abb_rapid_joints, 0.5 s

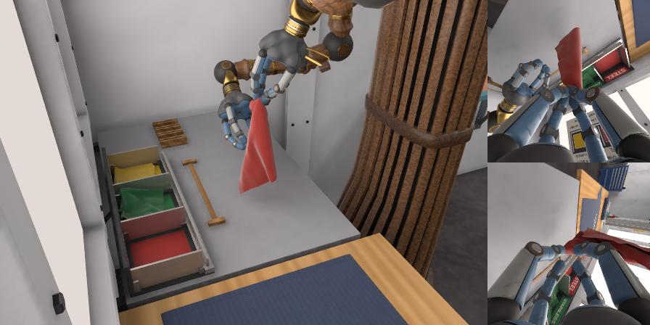R joints -16 -11 22 99 65 -91 -51, 468 -62 146, 5 87 -48, 68 32 66, 29, tips 0 -24 179, 25 0 179, 0 25 179, -24 0 179. L joints 35 83 -120 142 36 -81 32, 464 44 342, 40 -13 -91, -6 98 -17, 1, tips 0 11 180, 9 0 180, 0 -9 182, -12 -2 180. Torso joints 604. Base. Camera 867 998 794, -29 -79 -54, -94 35 -2
T_ROB_R: MoveAbsJ [-16.2,-10.7,21.7,98.6,64.9,-90.9,-50.8], vmax, fine, tool0;
T_ROB_R: g_MoveTo 28.8;
T_ROB_R: Set_thumb [0.0,-23.6,179.2];
T_ROB_R: Set_index [25.2,0.1,178.8];
T_ROB_R: Set_middle [-0.1,24.8,179.0];
T_ROB_R: Set_ring [-23.8,-0.4,179.4];
T_ROB_L: MoveAbsJ [34.9,83.1,-120.4,142.0,35.6,-80.5,32.4], vmax, fine, tool0;
T_ROB_L: g_MoveTo 0.8;
T_ROB_L: Set_thumb [0.0,11.0,180.2];
T_ROB_L: Set_index [9.4,0.4,180.3];
T_ROB_L: Set_middle [-0.3,-9.4,181.6];
T_ROB_L: Set_ring [-12.0,-1.9,179.8];
Set_torso [604.3];
Set_base [0.0,0.0,0.0];

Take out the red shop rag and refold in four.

T_ROB_R: MoveAbsJ [-16.1,-8.8,18.3,86.5,80.6,-89.8,-57.6], vmax, fine, tool0;
T_ROB_R: g_MoveTo 25.3;
T_ROB_R: Set_thumb [0.0,-22.4,179.1];
T_ROB_R: Set_index [23.0,0.1,178.6];
T_ROB_R: Set_middle [-0.1,22.6,178.9];
T_ROB_R: Set_ring [-22.4,-0.4,179.1];
T_ROB_L: g_MoveTo 0.0;
T_ROB_L: Set_thumb [0.0,-4.4,171.2];
T_ROB_L: Set_index [-12.3,-0.1,166.8];
T_ROB_L: Set_middle [0.3,13.8,166.9];
T_ROB_L: Set_ring [9.3,0.1,167.0];
Set_base [0.0,-0.2,0.0];
